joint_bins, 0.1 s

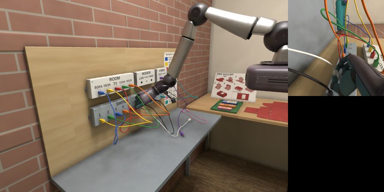R joints -5 68 4 88 -56 -40 -43, 662 186 986, 76 4 -65, -7 100 -2, 4, tips 18 33 107, 19 58 108, 7 45 63, -10 43 56, -22 42 51. Torso joints 909. Base. Camera 56 869 1278, 61 -75 -24, -78 -62 -4

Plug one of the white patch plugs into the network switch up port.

129 128 129 128 126 129 128 0 128 128 128 128 128 128 128 128 128 128 128 128 128 128 128 128 128 128 128
